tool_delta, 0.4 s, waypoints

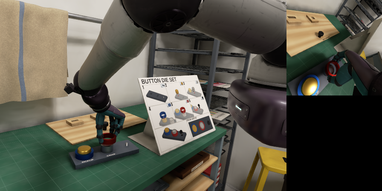R -103 297 628, 0 100 0, 46 0 89, 51, tips 16 15 124, 24 80 125, 6 81 125, -10 43 56, -22 42 51. Base. Camera 369, 2 22 97, 100 -7 0

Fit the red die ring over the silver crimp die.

R500500502500500500485t501534491i498482497m501482495r500500500l501499500 B500500500
